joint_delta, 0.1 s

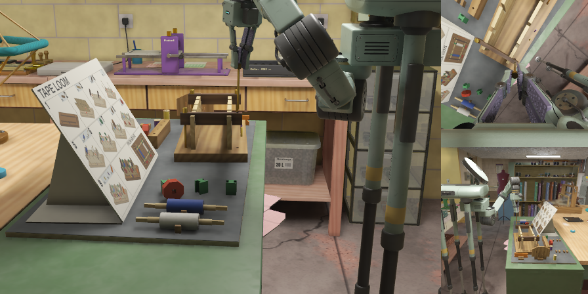R joints -74 112 39 123 42 107 -14, 483 -13 1124, 8 -11 -99, -83 -56 -1, 10. Torso joints 618. Base. Camera 400 1306 1306, 9 -95 -29, -100 -10 0

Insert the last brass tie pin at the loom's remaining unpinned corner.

R507506513498503500498496 B500500500
